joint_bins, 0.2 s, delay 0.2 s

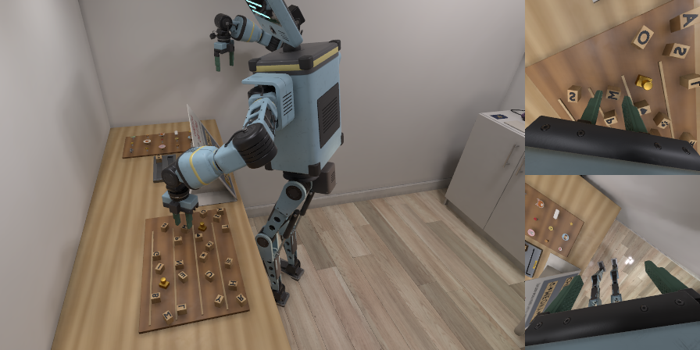R joints 108 34 -72 90 -84 111 -121, 480 -185 357, 0 0 -100, 0 -100 0, 110. L joints 93 120 -114 116 -101 61 -84, 134 596 51, -1 0 -100, -99 -15 1, 36. Torso joints 504. Base. Camera -521 1237 849, 39 -73 -56, -87 -49 2

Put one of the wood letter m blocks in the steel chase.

128 128 128 128 128 128 128 255 128 126 125 127 127 125 129 84 128 128 128 128
